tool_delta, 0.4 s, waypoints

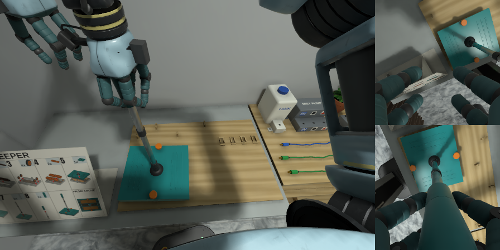R -110 225 244, 1 100 4, 24 -4 97, 20, tips 19 -16 128, 19 21 131, -19 4 131, -19 -4 130. L -274 177 328, 0 100 0, 92 0 -40, 34, tips 19 25 131, 19 -25 131, -19 -25 131, -19 25 131. Base. Camera 687, 0 79 61, 100 0 0

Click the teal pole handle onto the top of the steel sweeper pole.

R501501501501499500486t500528484i500452467m500458459r500542460 L501499500500500500500t500501500i500500500m500501500r500499499 B500500500
